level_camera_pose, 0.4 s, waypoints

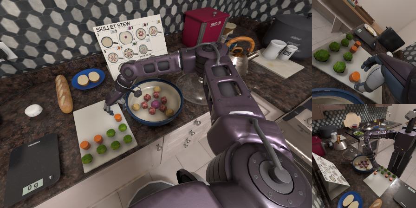R -170 453 319, 1 100 0, -91 1 -41, 41, tips 12 12 105, 20 66 106, 6 66 105, -8 34 55, -18 33 50. Base. Camera 537, 0 79 62, 100 0 0
R458613330501600500409501459041t500500500i500500500m500500500r500500500l500500500 B500500500

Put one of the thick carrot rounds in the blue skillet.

R454616329500600500409500459041t500501500r500500499
